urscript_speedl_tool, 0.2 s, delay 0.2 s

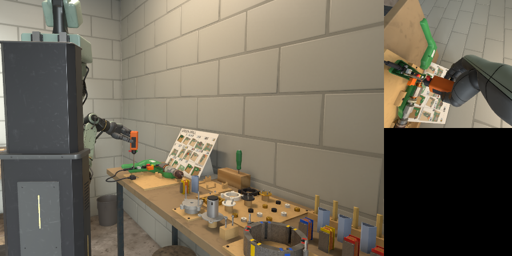R -352 214 1540, 88 47 6, -6 -2 100, 35, tips 18 28 148, 30 83 149, 8 83 150, -13 52 67. Base. Camera 431, 0 9 100, 100 -1 0

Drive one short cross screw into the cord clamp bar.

speedl(in_tool([0.000, 0.000, 0.000, 0.00, 0.00, 0.00]), a=5)
rq_move(210)
set_thumb([0.000, 0.000, 0.000])
set_index([0.000, 0.000, 0.000])
set_middle([-0.001, 0.004, 0.005])
set_ring([0.000, 0.000, 0.000])
set_base([0.000, 0.000, 0.00])
